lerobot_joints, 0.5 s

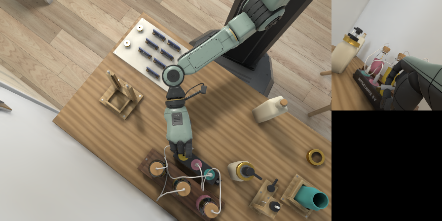R joints 29 1 81 76 -61 -84, 592 -30 54, 47 39 -79, 72 36 60, 0, tips 21 43 128, 26 68 131, 8 54 75, -14 52 67. Torso joints 736. Camera 669 -71 1032, -17 -9 -98, -46 89 0
{"j1.pos": 28.9, "j2.pos": 0.5, "j3.pos": 81.4, "j4.pos": 76.5, "j5.pos": -61.2, "j6.pos": -83.8, "grip.pos": 0, "thumb_x.pos": 21.4, "thumb_y.pos": 43.1, "thumb_z.pos": 128.0, "index_x.pos": 26.3, "index_y.pos": 68.1, "index_z.pos": 130.7, "middle_x.pos": 8.4, "middle_y.pos": 53.9, "middle_z.pos": 74.8, "ring_x.pos": -13.5, "ring_y.pos": 51.6, "ring_z.pos": 66.7, "t1.pos": 736.3}

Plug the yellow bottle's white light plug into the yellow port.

{"j1.pos": 28.6, "j2.pos": 0.7, "j3.pos": 83.6, "j4.pos": 76.3, "j5.pos": -64.8, "j6.pos": -103.0, "grip.pos": 0, "thumb_x.pos": 24.6, "thumb_y.pos": 58.9, "thumb_z.pos": 119.9, "index_x.pos": 27.7, "index_y.pos": 52.9, "index_z.pos": 121.7, "middle_x.pos": 8.3, "middle_y.pos": 53.8, "middle_z.pos": 74.9, "ring_x.pos": -13.5, "ring_y.pos": 52.2, "ring_z.pos": 66.3, "t1.pos": 736.3}
